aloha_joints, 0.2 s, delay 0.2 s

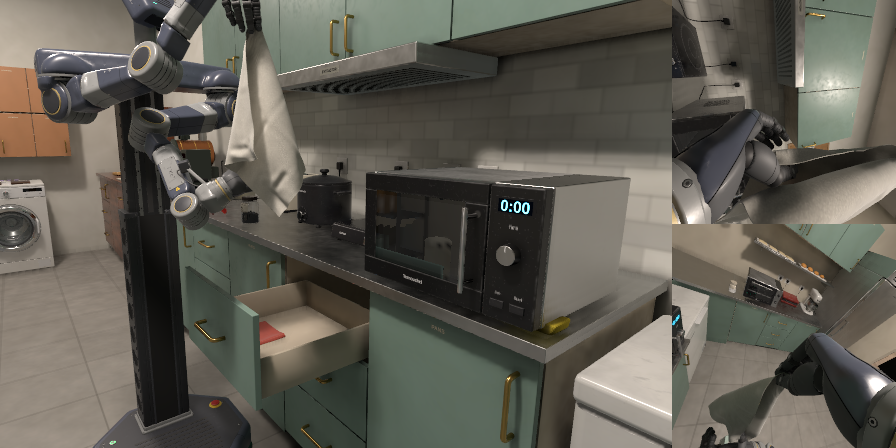R joints -33 107 -23 40 -11 -112 52, 570 80 1500, 22 9 -97, 90 -40 17, 0, tips 13 42 125, 20 51 126, 4 51 127, -13 47 121, -27 49 109. L joints -61 75 125 57 138 -97 -111, 530 127 1260, 67 32 67, 43 -90 0, 36, tips 15 -22 124, 21 -73 125, 4 -72 125, -12 -73 121, -28 -75 109. Torso joints 744. Camera 1411 -347 1271, -78 59 -19, 60 80 0
[-1.062, 1.302, 2.179, 0.994, 2.414, -1.686, -1.937, 0.37, 0.015, -0.022, 0.124, 0.021, -0.073, 0.125, 0.004, -0.072, 0.125, -0.012, -0.073, 0.121, -0.028, -0.075, 0.109, -0.574, 1.866, -0.406, 0.703, -0.196, -1.963, 0.909, 0.00, 0.013, 0.042, 0.125, 0.020, 0.051, 0.126, 0.004, 0.051, 0.127, -0.013, 0.047, 0.121, -0.027, 0.049, 0.109, 0.744]

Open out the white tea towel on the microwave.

[-1.060, 1.299, 2.181, 0.989, 2.416, -1.690, -1.936, 0.38, 0.015, -0.022, 0.124, 0.021, -0.073, 0.125, 0.004, -0.073, 0.125, -0.013, -0.073, 0.122, -0.028, -0.075, 0.110, -0.574, 1.866, -0.406, 0.703, -0.196, -1.964, 0.909, 0.00, 0.018, 0.065, 0.115, 0.020, 0.039, 0.121, 0.005, 0.042, 0.123, -0.012, 0.048, 0.122, -0.027, 0.049, 0.109, 0.744]
